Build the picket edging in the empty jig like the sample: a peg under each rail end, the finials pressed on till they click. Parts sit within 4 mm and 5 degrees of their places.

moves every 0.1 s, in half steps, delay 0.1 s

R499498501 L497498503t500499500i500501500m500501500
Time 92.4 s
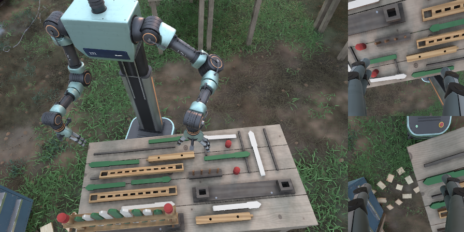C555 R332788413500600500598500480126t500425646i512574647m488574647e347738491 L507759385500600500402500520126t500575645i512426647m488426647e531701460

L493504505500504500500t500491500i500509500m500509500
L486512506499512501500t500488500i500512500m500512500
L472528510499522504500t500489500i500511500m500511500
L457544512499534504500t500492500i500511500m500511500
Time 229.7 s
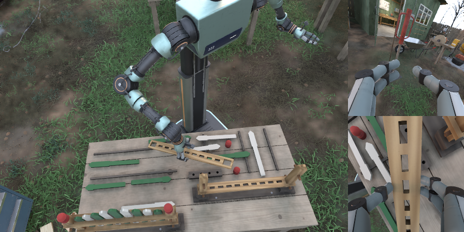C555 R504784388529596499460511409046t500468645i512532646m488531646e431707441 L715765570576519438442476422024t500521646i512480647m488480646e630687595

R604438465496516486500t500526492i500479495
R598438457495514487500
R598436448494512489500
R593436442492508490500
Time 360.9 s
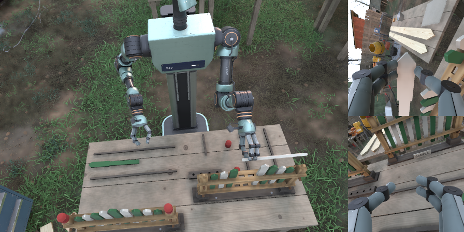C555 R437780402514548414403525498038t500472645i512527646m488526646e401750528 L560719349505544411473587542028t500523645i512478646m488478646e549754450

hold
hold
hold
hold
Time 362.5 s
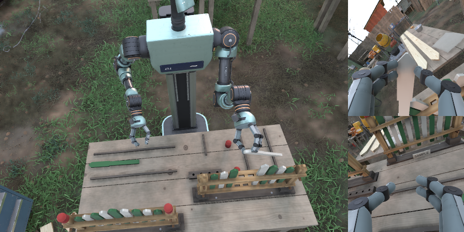C555 R436780402515548414403525498038t500472645i512527646m488526646e401750528 L560708355505525403420559511028t500523645i512478646m488478646e550758456

L502464531471486565500
L503460532471488562500
L504462531473492554500
L507464525475494545500
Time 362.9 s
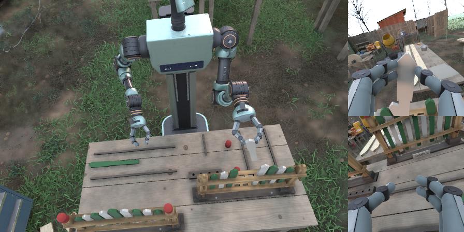C555 R436780402515548414403525498038t500472645i512527646m488526646e401750528 L560700361506508400402520495028t500523645i512478646m488478646e548761462

L505474515479496535500
L503486503486498522500
L503496494491500513500
L503500494
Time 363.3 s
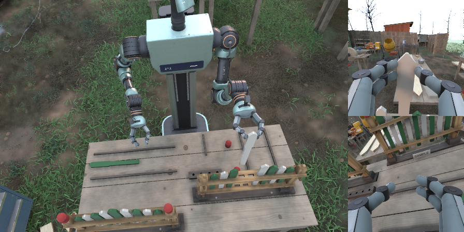C555 R436780402515548414403525498038t500472645i512527646m488526646e402750528 L561696362508498400400500492028t500523645i512478646m488478646e548762465

hold
hold
hold
L501500490
L502504474501500501500
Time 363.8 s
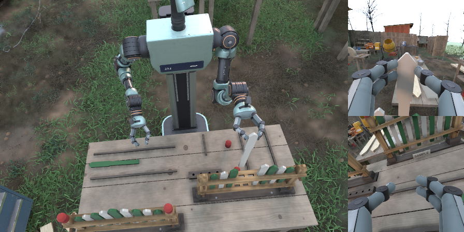C555 R436780402515548414403525498038t500472645i512527646m488526646e402750528 L561696361507497400400500493028t500523645i512478646m488478646e549762464

L501508460503500500500
L501510455
L501516463501500499500
L500520479
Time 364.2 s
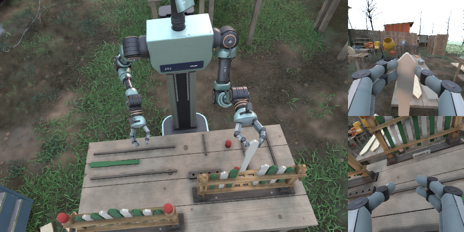C555 R436780402515548414403525498038t500472645i512527646m488526646e402750528 L561699352507499400400500493028t500523645i512478646m488478646e550760460

L501522493
L500522500
L500528503
L500538503
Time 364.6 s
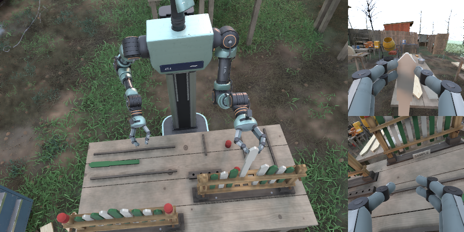C555 R436780402515548414403525498038t500472645i512527646m488526646e402750528 L561704350507499400400500492028t500523645i512478646m488478646e549762463

L500558503
L500578503
L500588503
L501592501
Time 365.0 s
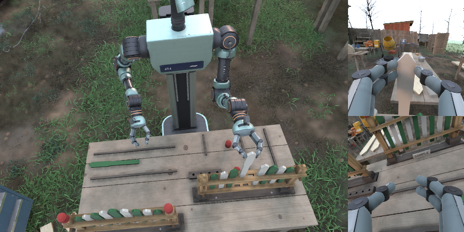C555 R436780402515548414403525498038t500472645i512527646m488526646e401750528 L561717350508499400400500492028t500523645i512478646m488478646e549766473

L501584501
L500570503
L500548503
L502532504
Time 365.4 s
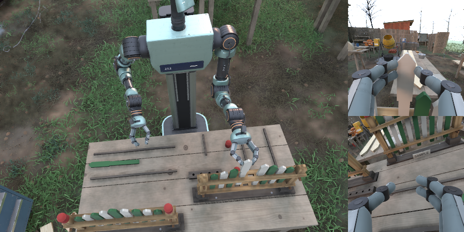C555 R436780402515548414403525498038t500472645i512527646m488526646e401750528 L561733350507499400400500493028t500523645i512478646m488478646e549767480

L502522504
L500524503
L500528503
L500532503
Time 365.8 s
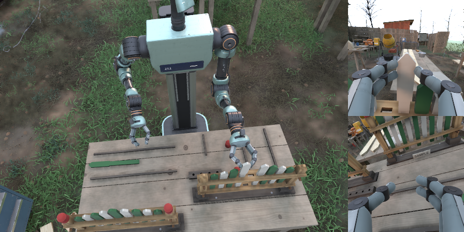C555 R436780402515548414403525498038t500472645i512527646m488526646e402750528 L561740350507499400400500493028t500523645i512478646m488478646e550768483

L501528501
L501516501
L500506503
hold
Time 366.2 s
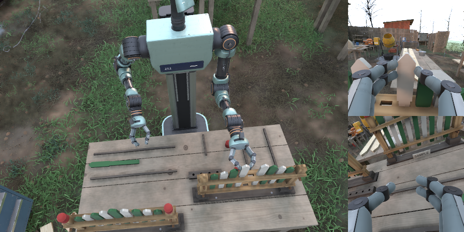C555 R436780402515548414403525498038t500472645i512527646m488526646e402750528 L561745350507499400400500493028t500523645i512478646m488478646e550768484

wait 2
Lt500484494i500512496m500513495
Lt500494499i500504499m500505499
Lt500501500i500499500m500499500
Lt500502500i500498500m500498500
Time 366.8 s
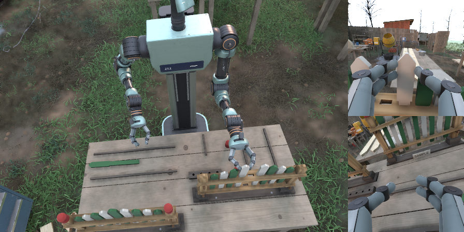C555 R436780402515548414403525498038t500472645i512527646m488526646e402750528 L561745350507499400400500493029t500524645i512477646m488477646e550768484

Lt500502500i500498500m500498500
hold
Lm500499500
L500498508
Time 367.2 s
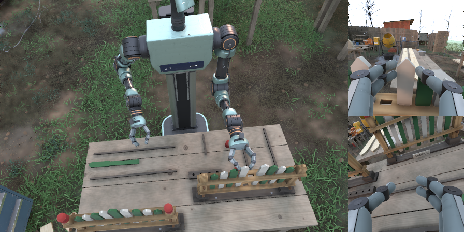C555 R436780402515548414403525498038t500472645i512527646m488526646e402750528 L561745350507499400400500493034t500526645i512475646m488475646e550768484

L501498517t500501500i500499500m500499500
L499496528m500499500
L498494538501500501500t500501500i500498500m500499500
L497498548506500500500t500501500
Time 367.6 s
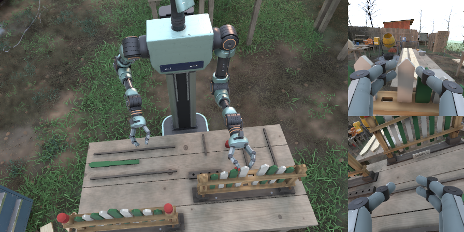C555 R436780402515548414403525498038t500472645i512527646m488526646e402750528 L561745354507499400400500493035t500527645i512474646m488474646e549769489

L499510555511500499500m500499500
L500544548528500499500
L503580535548502498500
L506608527561504498500
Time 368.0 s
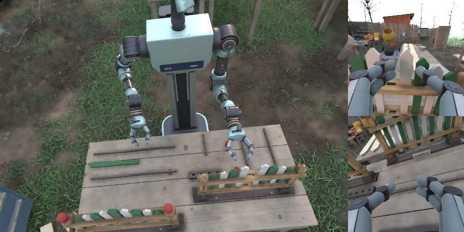C555 R436780402515548414403525498038t500472645i512527646m488526646e402750528 L560751364507514401400502493037t500528645i512473646m488473646e548769496

L507620522564504501500
L505626521564502504500
L505624524567502504500
L509618529568500505500
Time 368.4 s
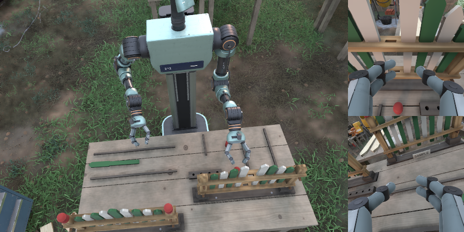C555 R436780402515548414403525498038t500472645i512527646m488526646e402750528 L561778369505556417400504497037t500528645i512473646m488473646e553769491

L509614532573500506500
L510600531575498506500
L514582526575496506500
L516554518570494506500
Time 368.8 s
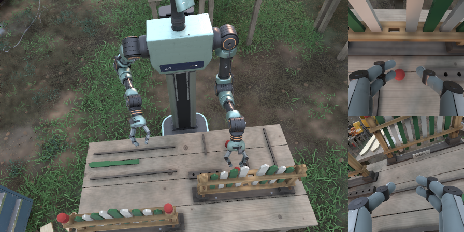C555 R436780402515548414403525498038t500472645i512527646m488526646e402750528 L563802376502590457400501497037t500528645i512473646m488473646e557766475

L517528505560494506500
L515508495545496503500
L511500491531496501500
L507504493517498502500
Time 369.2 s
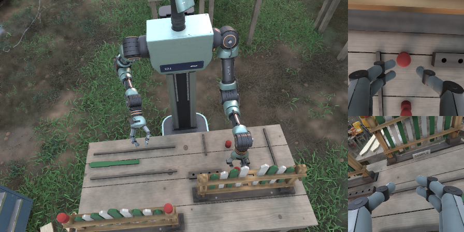C555 R436780402515548414403525498038t500472645i512527646m488526646e402750528 L566808377500600492400500494037t500528645i512473646m488473646e560760460

L504508496507498501500
L503508500
hold
hold
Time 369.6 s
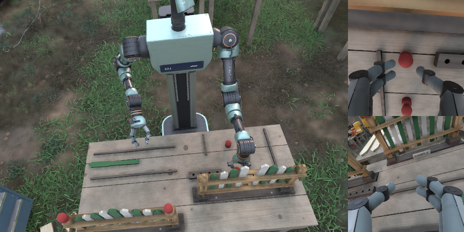C555 R436780402515548414403525498038t500472645i512527646m488526646e401750528 L567809376500600500400500492037t500528645i512473646m488473646e561757455

hold
L500508500t500506500i500494500m500494500
L501520499500502500500
L501536499
L501546499
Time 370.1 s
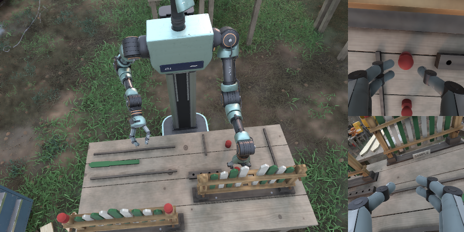C555 R436780402515548414403525498038t500472645i512527646m488526646e401750528 L568812375500600500400500493047t500532645i512468646m488469646e561757454

L500542500t500501500
L499532501
L499520501
L500512503
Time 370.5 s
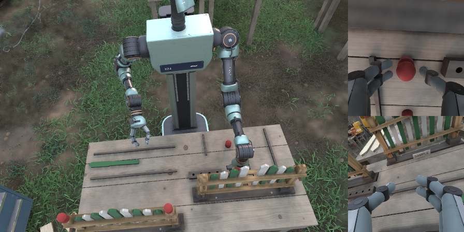C555 R436780402515548414403525498038t500472645i512527646m488526646e401750528 L568821375500600500400500493049t500534645i512467646m488468646e560757454

hold
hold
hold
Lt500492500i500508500m500508500
Lt500488500i500511500m500511500
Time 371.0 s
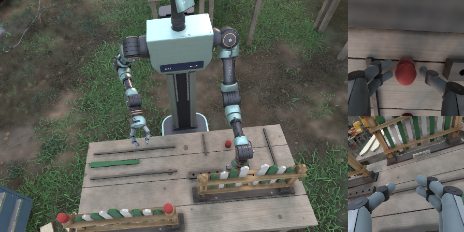C555 R436780402515548414403525498038t500472645i512527646m488526646e401750528 L568822375500600500400500493046t500532645i512468646m488469646e560757454

Lt500488500i500511500m500511500
Lt500488500i500511500m500511500
Lt500497499i500501500m500501500
Lt500496498i500502499m500502499
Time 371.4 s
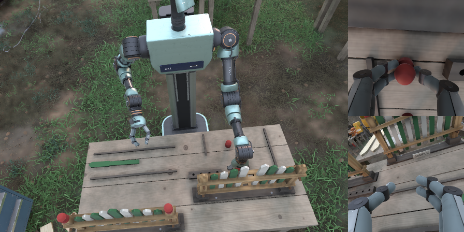C555 R436780402515548414403525498038t500472645i512527646m488526646e401750528 L568822375500600500400500493024t500520646i512479647m488480647e560757454

L501498501t500493498i500505499m500505499
L500492500t500494499
L499482501
L499472501t500494498i500505499m500505499
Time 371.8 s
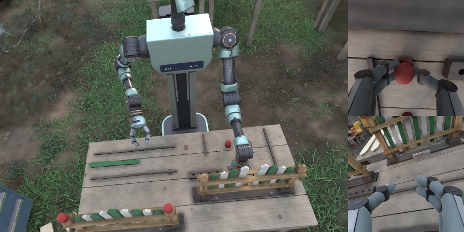C555 R436780402515548414403525498038t500472645i512527646m488526646e402750528 L568820375500600500400500493020t500518645i512480646m488481647e560757454

L506462508500502500500t500493497i500506498m500506498
L516454518501506499500t500492497
L540452531503514494500t500491497i500507498m500507498
L569454543502524491500
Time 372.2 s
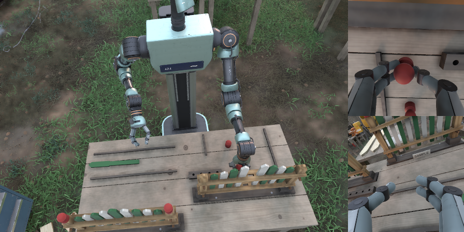C555 R436780402515548414403525498038t500472645i512527646m488526646e401750528 L571812378502600501400502498019t500517645i512481646m488481647e563758457

L591452545505532488500t500490497i500509497m500509497
L602448539506536487500
L605442525505534486500t500489496i500510497m500511497
L606436515505534486500t500488495i500511496m500511496
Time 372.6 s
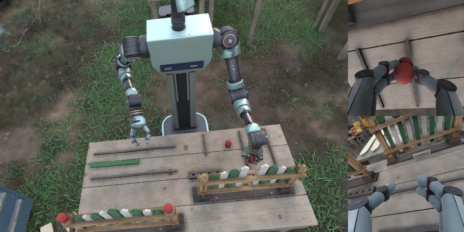C555 R436780402515548414403525498038t500472645i512527646m488526646e401750528 L592801386511599502403510522019t500517645i512481646m488481647e576758462

L601430502505534486500
L599424492505532486500t500486495i500513496m500513496
L594420485505528488500
L588416480504526490500t500485494i500514495m500514495
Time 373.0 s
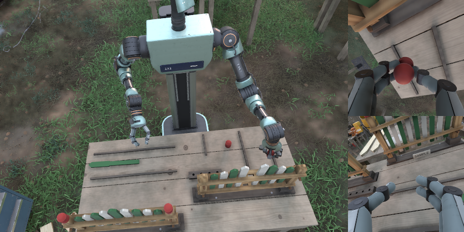C555 R436780402515548414403525498038t500472645i512527646m488526646e401750528 L613786384521598502412518544018t500516645i512481647m488481647e588751459

L584410476504526493500t500484493i500515494m500515494
L578406471503524494500t500483493i500516494m500516494
L568404467501522499500t500482492m500517493
L560400463500522503500t500481492i500517493
